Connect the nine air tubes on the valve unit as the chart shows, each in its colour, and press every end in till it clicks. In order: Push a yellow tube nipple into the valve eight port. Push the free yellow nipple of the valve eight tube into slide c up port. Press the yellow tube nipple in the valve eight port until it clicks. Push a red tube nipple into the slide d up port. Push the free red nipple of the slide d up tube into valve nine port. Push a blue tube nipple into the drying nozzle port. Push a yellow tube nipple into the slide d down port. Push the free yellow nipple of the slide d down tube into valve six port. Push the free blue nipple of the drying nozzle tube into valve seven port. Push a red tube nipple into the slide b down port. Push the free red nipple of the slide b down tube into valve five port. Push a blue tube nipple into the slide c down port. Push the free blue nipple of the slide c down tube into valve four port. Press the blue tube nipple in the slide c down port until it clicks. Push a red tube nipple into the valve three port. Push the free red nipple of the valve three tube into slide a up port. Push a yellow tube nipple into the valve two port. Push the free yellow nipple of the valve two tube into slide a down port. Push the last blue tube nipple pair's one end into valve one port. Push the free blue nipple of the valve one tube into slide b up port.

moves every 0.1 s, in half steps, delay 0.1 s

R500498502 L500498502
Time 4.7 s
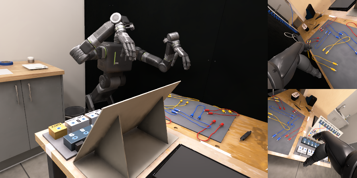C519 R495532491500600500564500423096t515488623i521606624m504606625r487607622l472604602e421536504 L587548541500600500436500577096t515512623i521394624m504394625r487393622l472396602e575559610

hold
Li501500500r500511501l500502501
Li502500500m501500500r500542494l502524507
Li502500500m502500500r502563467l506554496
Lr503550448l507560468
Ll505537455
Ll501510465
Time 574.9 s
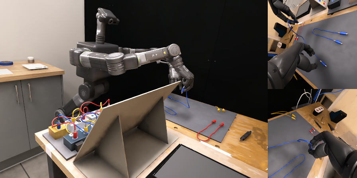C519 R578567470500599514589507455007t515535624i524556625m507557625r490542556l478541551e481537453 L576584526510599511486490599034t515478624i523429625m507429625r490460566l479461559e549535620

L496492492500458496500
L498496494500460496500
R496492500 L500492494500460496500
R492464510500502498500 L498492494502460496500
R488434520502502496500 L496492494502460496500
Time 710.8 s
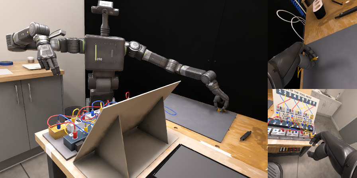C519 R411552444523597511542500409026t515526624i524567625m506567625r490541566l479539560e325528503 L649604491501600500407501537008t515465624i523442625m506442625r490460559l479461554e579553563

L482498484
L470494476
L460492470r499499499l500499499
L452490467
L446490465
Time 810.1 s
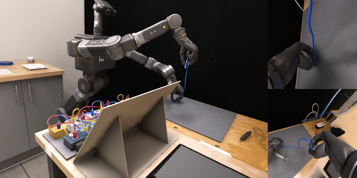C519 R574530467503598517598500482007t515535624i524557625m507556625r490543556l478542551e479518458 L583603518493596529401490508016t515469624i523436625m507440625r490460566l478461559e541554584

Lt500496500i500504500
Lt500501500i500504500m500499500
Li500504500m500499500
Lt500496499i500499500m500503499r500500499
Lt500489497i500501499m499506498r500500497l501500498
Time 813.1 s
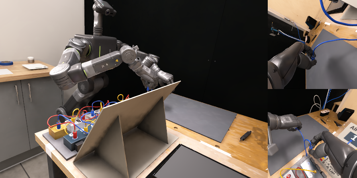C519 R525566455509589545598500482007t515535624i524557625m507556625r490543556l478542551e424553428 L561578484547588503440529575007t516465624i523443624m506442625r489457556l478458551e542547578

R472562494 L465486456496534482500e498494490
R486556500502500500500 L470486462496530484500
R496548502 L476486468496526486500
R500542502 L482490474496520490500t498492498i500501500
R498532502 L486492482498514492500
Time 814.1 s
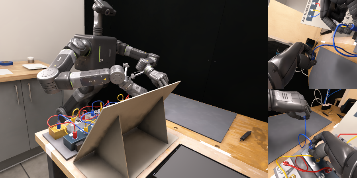C519 R516586453509587549598500482007t515535624i524557625m507556625r490543556l478542551e411559429 L552574469560578482475540588008t515465624i523442625m506442625r489457556l478458551e541545576

R498498502
hold
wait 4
R500496506 L502496504
hold
R500498506
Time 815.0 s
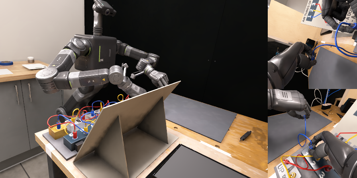C519 R515586453509587549598500482007t515535624i524557625m507556625r490543556l478542551e410558429 L552574469560578481476540588008t515465624i523442625m506442625r489457556l478458551e542545576

hold
hold
R498502500506502494500 L498498502
R498506498514506488500
R496510496518508484500 Lm499507497
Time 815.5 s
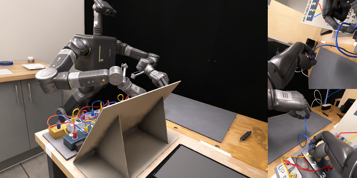C519 R516587454511585551598498481007t515535624i524557625m507556625r490543556l478542551e409559430 L552574470560578481476540588008t515465624i523442625m506442625r489457556l478458551e542545576

R496510496516508486500
R498510498510506492500
R500510500
R500510502500500498500
R498510502
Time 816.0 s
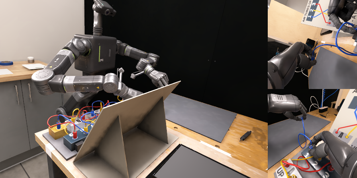C519 R516590453521579558597492476007t516535624i524557625m507556625r490543556l478542551e404561431 L552574469560578481476540588007t515465624i523442625m506442625r489457556l478458551e542545576

R498506504
hold
hold
R498506504t502520493i498490496m498490495
R498510504500500502500t502523491i498488496m498488495
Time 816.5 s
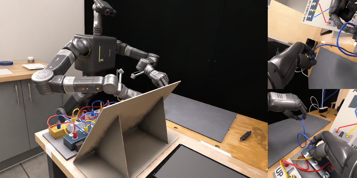C519 R515591453521579558597491476007t516535624i524557625m507556625r490543556l478542551e404562431 L552574469560578481476540588007t515465624i523442625m506442625r489457556l478458551e542545576

R500512502502500508500i498488495m499488494
R502512504500500512500t502523491
R502514508492500512500m500487494e514492496
R500514512484498506500
R494514514484498494500
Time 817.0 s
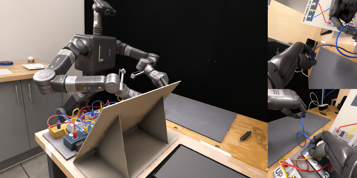C519 R516592453517581556597496476006t517536624i525558625m507556625r490543556l478542551e406561431 L552574469560578481476540588007t515465624i523442625m506442625r489457556l478458551e541545576

R488516512492498484500
R486518506504498480500
R488520500514498484500
R492518496522498494500
R498516496524498504500
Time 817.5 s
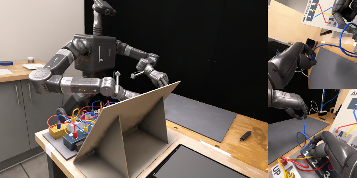C519 R515593453528578556596482476006t517537623i525558625m507557626r490543556l478542551e400561432 L552574469560578481476540588007t515465624i523442625m506442625r489457556l478458551e541545576

R504514498518498516500
R508512500510498524500
R508510506498498526500
R508510510486500522500
R502510512482500508500
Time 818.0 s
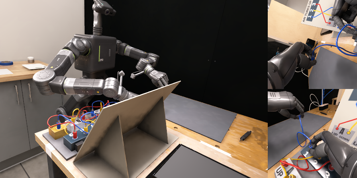C519 R516593452518576563597497476006t518537624i525558625m507557626r490543556l478542551e405562431 L552574470560577481476541588007t515465624i523442625m506442625r489457556l478458551e541545576

R496512512484498496500
R494514510494498490500
R494516506504498492500
R494516504
R496516504502500500500
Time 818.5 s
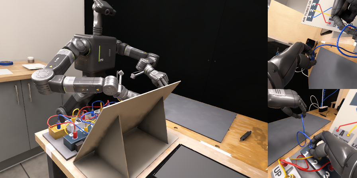C519 R515593453521579558597491476006t518537624i525558625m507557625r490543556l478542551e404561431 L552574470560577481476540588007t515465624i523442625m506442625r489457556l478458551e541545576

R496514506500500502500
hold
R498514506
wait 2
R498510506t500520492i497489496m498489494l500500501
R498506506t499509496i498497498m499497497r500498503 Lt497493498
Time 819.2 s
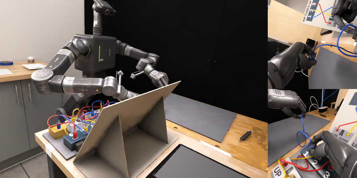C519 R515593453522579558597491476006t518537624i525558625m507557625r490543556l478542551e403561431 L552574470560577481476540588007t515465624i523442625m506442625r489457556l478458551e541545576

R498504506t498495500i500506500m500507499r500499505l501498504
R498502504t498490501i500508500m500510500r500498506l501497507
R498498504t497488501i500508500m500511501l501498506
R498490504t498490501i499505500m499506501r500500502 L496496506500500502500
R498474500t498493500i499502500m499501500r500500502l500500502 L484492516500500512500t499492497
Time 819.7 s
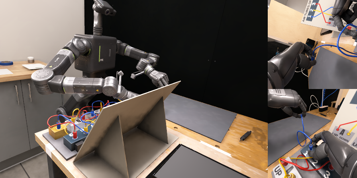C519 R515593453521579558597492476025t515527624i524567625m507568625r490541563l479539558e403561431 L552574469560578481476540588008t514465624i523443624m506442625r489457556l478458551e541545576

R496456494m500499500r500500502 L468486528500502522500
R494432488i500499500r500500502 L456480537500504532500
R490418484496500498500t501503500r500500502 L450478541502506536500e512486530
R480420478484502496500 L448480543502506538500e512486532
R468436474474502494500t501504500 L446480543500506540500t500490497i499502499m500508496e510492532
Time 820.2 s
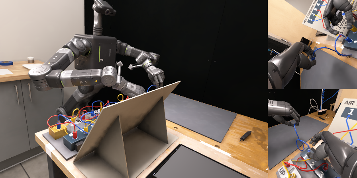C519 R514579450522580556597490476029t514524624i524567625m507567625r490541566l478539559e402556429 L542571477540590480470533589008t514465624i523443624m506442625r489457556l478458551e544544582

R462454472470502492500 L446480541500506540500t500488496i499503499e508496532
R462470474468502492500 L446480539502506540500m500509495
R464482476466504492500 L444484533502504540500m500509496
R464488478466504492500 L440488529502504540500t499490497i500502500m500508496
R464492478468504492500 L436490521500506538500t499492498i500501500m500507497
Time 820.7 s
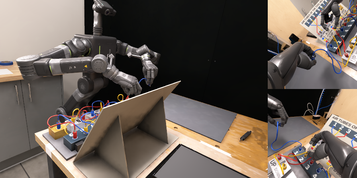C519 R505571441529591531595478478026t515526624i524567625m507567625r490541566l478539559e392544428 L526567486506598480464520591007t515465624i523443624m506442625r489457556l478458551e545543589

R464492478468502492500 L434490513500506538500
R464494478468502492500 L428494503500506540500
R464496480468504492500 L422498493502506540500
R466498480468504494500 L416502481500506538500
R466498480466504494500 L414504469500504536500
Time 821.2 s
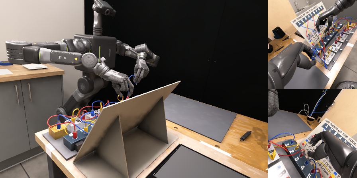C519 R495570434535593503592466483026t515526624i524567625m507567625r490541566l478539559e379529431 L507566487471594482465507593008t515465624i523443625m507442625r489457556l478458551e544548588

R466498478466502492500 L415508453500504528500e475520436
R464498480468502492500 L419512439500504520500e471514426
R464498478468502492500 L427518425500502512500
R466498478468504492500 L437524417t500490497
R468498480468504492500 L453538417t500489496i499502499m499508496e455508425
